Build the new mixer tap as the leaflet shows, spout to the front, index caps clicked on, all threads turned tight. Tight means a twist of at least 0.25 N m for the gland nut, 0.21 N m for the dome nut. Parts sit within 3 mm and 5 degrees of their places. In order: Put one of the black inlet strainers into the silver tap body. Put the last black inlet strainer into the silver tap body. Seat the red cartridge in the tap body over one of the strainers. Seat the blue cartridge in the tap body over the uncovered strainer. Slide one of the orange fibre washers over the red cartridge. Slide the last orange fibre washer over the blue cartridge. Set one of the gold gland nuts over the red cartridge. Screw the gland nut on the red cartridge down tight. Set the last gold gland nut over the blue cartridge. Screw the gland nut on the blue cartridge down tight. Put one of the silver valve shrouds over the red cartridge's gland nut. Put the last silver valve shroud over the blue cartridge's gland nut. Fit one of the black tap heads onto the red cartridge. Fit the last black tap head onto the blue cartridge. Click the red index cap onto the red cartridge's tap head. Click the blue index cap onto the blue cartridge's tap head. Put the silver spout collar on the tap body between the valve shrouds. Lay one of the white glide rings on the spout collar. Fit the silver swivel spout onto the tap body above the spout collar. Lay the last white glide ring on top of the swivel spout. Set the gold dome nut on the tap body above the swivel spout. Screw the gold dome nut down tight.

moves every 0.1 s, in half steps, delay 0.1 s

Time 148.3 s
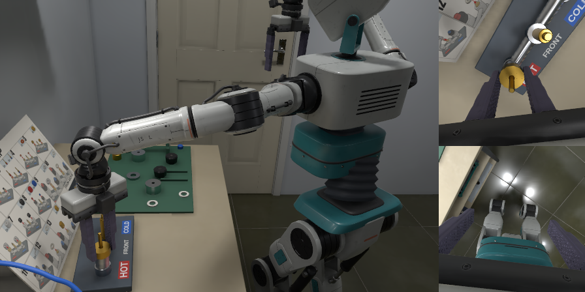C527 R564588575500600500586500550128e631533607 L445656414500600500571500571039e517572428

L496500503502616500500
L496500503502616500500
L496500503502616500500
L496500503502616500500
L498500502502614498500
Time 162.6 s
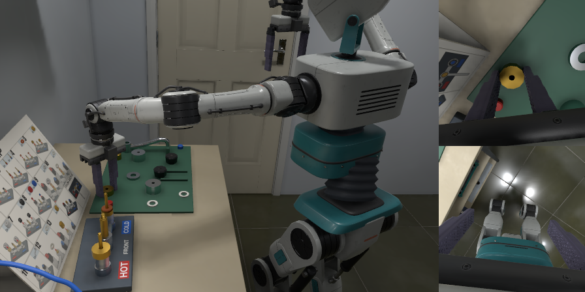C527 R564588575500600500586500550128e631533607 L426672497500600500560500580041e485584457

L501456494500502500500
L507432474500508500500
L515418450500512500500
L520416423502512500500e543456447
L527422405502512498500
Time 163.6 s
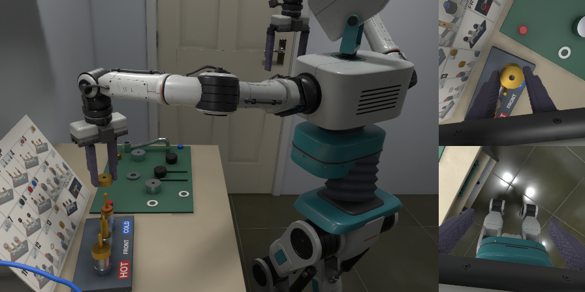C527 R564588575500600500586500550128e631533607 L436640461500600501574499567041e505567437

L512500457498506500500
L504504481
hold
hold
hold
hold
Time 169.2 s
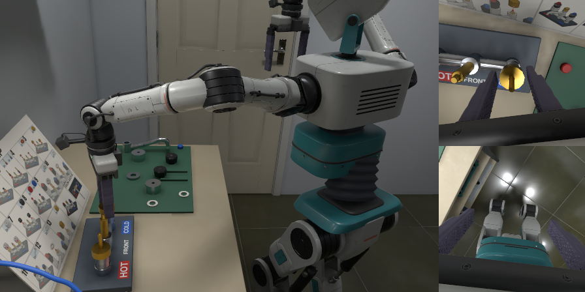C527 R564588575500600500586500550128e631533607 L438656453500600500438500578050e507563436

L500500500500388500500
L500500500500388500500
L502500500500390500500
L500500500500390500500
L500500500500390500500
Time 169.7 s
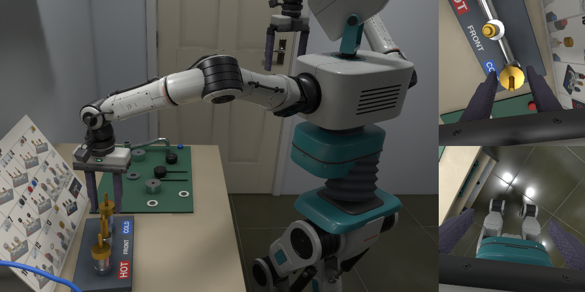C527 R564588575500600500586500550128e631533607 L438656453500600500400500494050e506560439

L500500500500398500460
L500500500500438502460
L500500500500478502460
hold
L500500500500502500461
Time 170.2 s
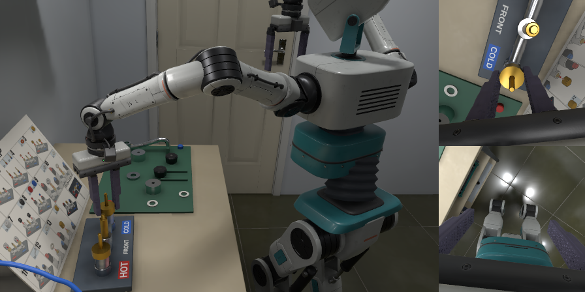C527 R564588575500600500586500550128e631533607 L438655453500600500421500438039e505556441

hold
hold
hold
L500500500500546500500
L500500500500594500500
L500500500500610500500
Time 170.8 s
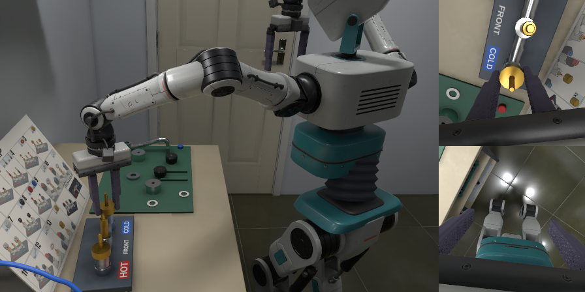C527 R564588575500600500586500550128e631533607 L438655453500600500408500460039e506558440

L500500500500610500500
L500500500500610500500
L500500500500610500500
L500500500500610500500
L498500500500610500500
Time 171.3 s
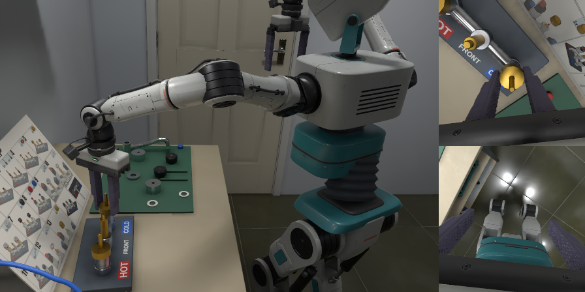C527 R564588575500600500586500550128e631533607 L438656453500600500414500551039e507562437

L498500500500610500500
L498500500500610500500
L498500500500610500500
L498500500500610500500
L498500500500612500500
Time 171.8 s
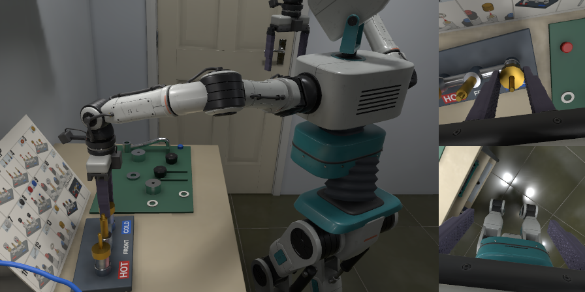C527 R564588575500600500586500550128e631533607 L438656453500600500513500599039e508567435

L498500500500612500500
L498500500500610500500
L498500500500610500500
L498500500500610500500
L498500500500610500500
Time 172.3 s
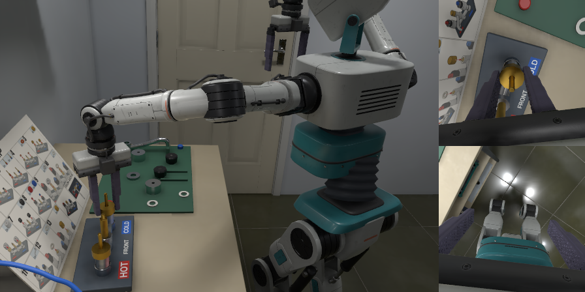C527 R564588575500600500586500550128e631533607 L438656453500600500588500547039e509569433

L498500500500610500500
L498500500500612500500
L498500500500612498500
L498500500500610498500
L498500500500610500500
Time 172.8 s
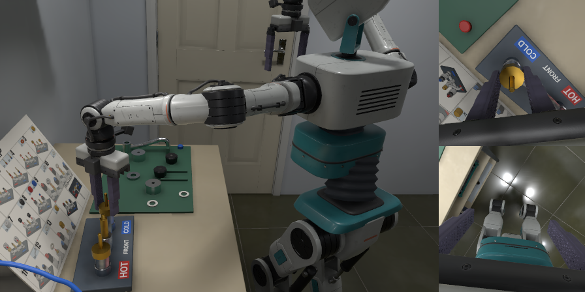C527 R564588575500600500586500550128e631533607 L438656453500600500584500446039e509572433

L500500500500610500500e501516496
L500500500500610500500
L498500500500602500511
L498500500500564500500
L498500500500522500500
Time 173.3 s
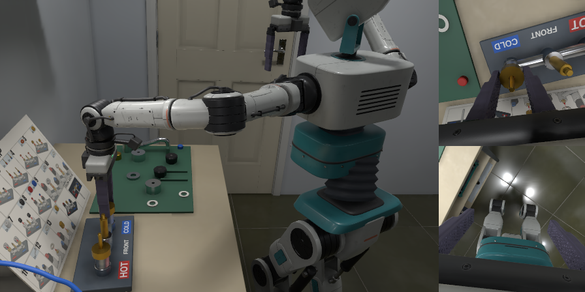C527 R564588575500600500586500550128e631533607 L438656453500600500497500400039e509575432

L500500500
hold
hold
L500500500500452500500
L500500500500402500500
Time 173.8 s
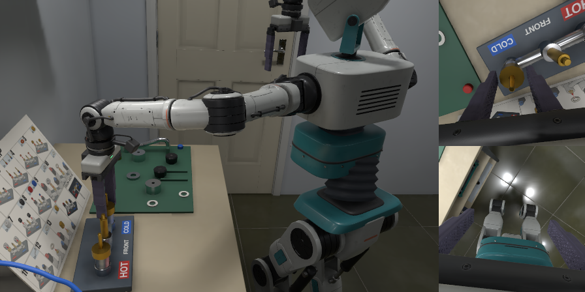C527 R564588575500600500586500550128e631533607 L438656453500600500502500400050e509575432

L500500500500386500500
L500500500500384500500
L500500500500384500500
L500500500500384500500
L500500500500384500500
